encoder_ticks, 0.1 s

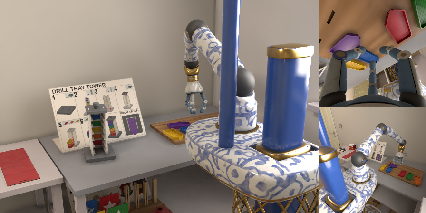R joints 1 56 -25 78 21 65 138, 533 -147 104, -25 5 -97, -95 -22 23, 40, tips 0 -28 147, 24 14 146, -24 14 146. Torso joints 584. Base. Camera -951 909 688, 83 -47 -29, -50 -87 -2
2065,2689,1764,2937,2283,2789,3613,40,0,-28,147,24,14,146,-24,14,146,584,0,0,2048

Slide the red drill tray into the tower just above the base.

2111,2762,1734,2849,2301,2815,3682,40,0,-27,146,24,14,146,-24,14,146,584,0,0,2048
